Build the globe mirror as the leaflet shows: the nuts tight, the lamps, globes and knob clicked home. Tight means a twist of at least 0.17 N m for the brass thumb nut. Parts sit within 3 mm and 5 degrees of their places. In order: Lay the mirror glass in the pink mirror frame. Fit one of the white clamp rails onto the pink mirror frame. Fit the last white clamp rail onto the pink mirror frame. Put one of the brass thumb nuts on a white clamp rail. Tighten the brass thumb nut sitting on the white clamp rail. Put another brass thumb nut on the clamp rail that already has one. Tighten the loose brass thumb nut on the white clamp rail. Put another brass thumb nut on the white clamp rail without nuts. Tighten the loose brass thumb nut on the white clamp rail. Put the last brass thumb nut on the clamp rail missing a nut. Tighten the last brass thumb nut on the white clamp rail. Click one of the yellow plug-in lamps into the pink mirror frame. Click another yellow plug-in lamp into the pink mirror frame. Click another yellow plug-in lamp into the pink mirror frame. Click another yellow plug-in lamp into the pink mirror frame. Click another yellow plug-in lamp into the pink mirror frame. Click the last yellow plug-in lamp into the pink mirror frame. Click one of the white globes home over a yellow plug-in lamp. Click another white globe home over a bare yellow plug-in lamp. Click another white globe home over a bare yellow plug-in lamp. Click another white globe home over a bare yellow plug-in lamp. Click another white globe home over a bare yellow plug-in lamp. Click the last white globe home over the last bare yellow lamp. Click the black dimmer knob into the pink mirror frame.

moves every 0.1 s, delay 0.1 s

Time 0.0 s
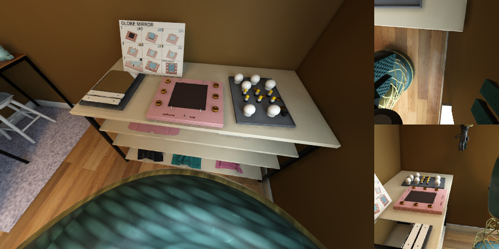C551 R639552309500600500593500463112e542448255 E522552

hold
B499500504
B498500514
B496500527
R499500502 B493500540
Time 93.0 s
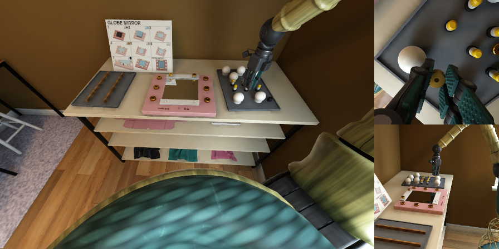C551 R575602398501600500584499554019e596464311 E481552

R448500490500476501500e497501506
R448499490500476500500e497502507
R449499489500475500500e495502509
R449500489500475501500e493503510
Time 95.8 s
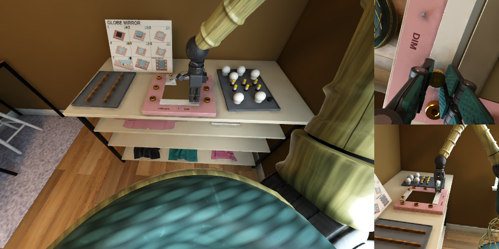C551 R506613384500600500510500599019e571467330 E481552

R499502499500554500500
R500503500500554500500
R500503500500550500500
R500502500500532500500
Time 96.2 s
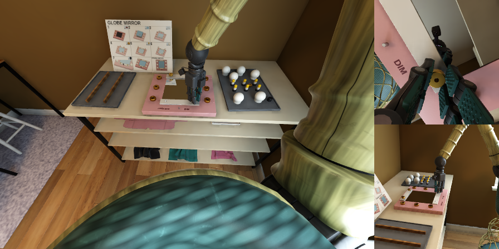C551 R507614384500600500584500554020e546460323 E481552

hold
hold
R500500500500500500500
R500500500500500500510
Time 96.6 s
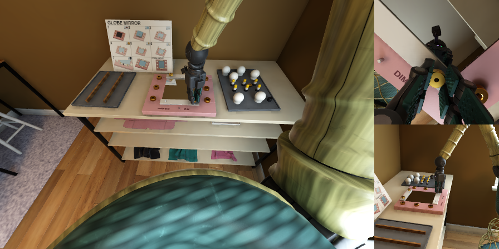C551 R507614384500600500589500545019e544460322 E481552

R500500500500499500508
hold
R500500500500500500500
R501501498
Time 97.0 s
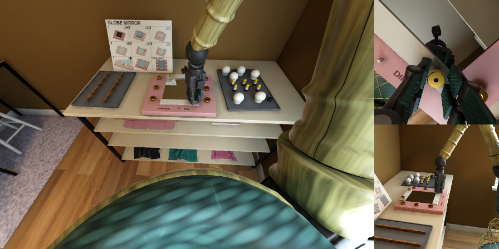C551 R507614384500600500589500545028e544460322 E481552

R506503490e507499498
R508505486e508498497
R499503507e500504508
R486501531e492511519
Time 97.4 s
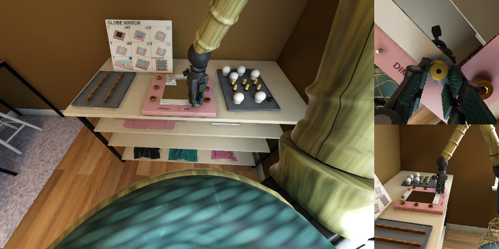C551 R509616381500600500589500545028e546459322 E481552

R484501528e490510515
R490501506
R505499477
R516498463
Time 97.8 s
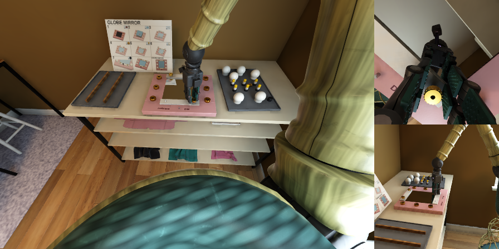C551 R504616387500600500589500545028e542462326 E481552

R516499473
R510499495
R496500522
R484500537
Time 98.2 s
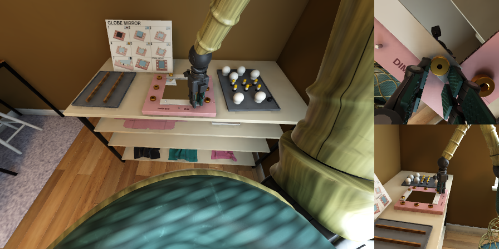C551 R508616382500600500589500545028e545460323 E481552

R483500529
R489500506
R504500478
R516499463
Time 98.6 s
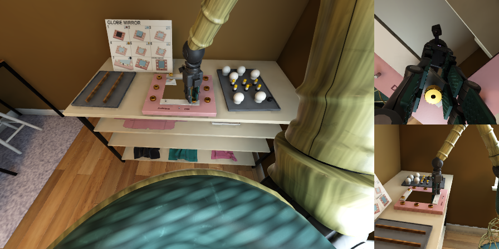C551 R504616387500600500589500545028e542462326 E481552

R516499472
R509500494
R495500521
R484500537
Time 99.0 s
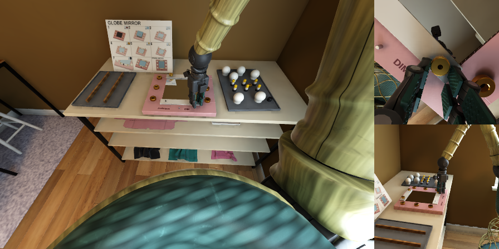C551 R508616382500600500589500545028e545460323 E481552

R483500528
R490500505
R504499478
R516499463
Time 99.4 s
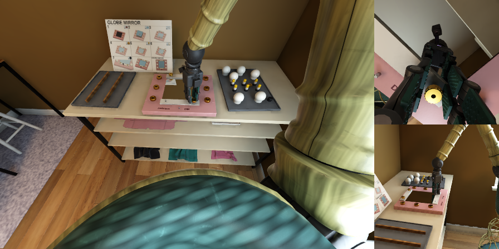C551 R504616387500600500589500545028e542462326 E481552

R516500472
R509500495
R496500522
R484500537e498513523
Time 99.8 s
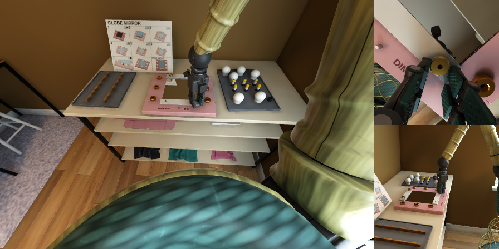C551 R509616380500600500589500545029e545459321 E481552

R483500528e495510517
R490500506e494502503
R505499478e499492487
R516499463
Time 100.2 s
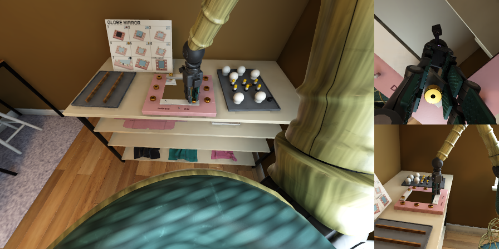C551 R504616387500600500589500545028e543462326 E481552

R516499472
R509499495
R495500522
R484500537
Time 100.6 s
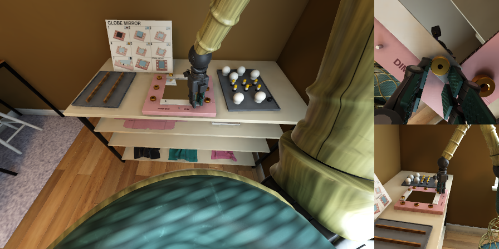C551 R509616380500600500589500545028e546459321 E481552

R484501528
R490501505
R504500478
R516498463
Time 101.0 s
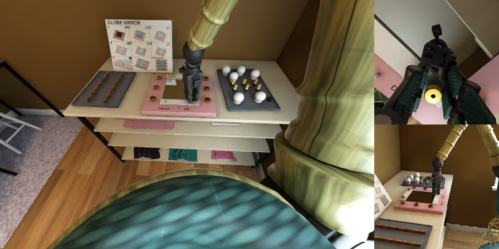C551 R505616385500600500589500545028e543461324 E481552

R517499472
R510499495
R495500522
R484500537
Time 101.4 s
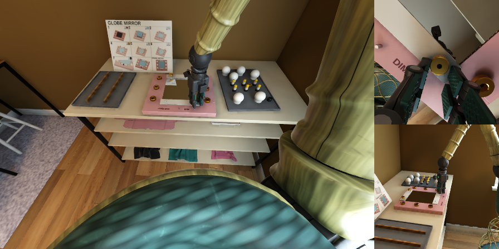C551 R508616382500600500589500546028e545460323 E481552

R484500528
R490501505
R504500478
R516499463
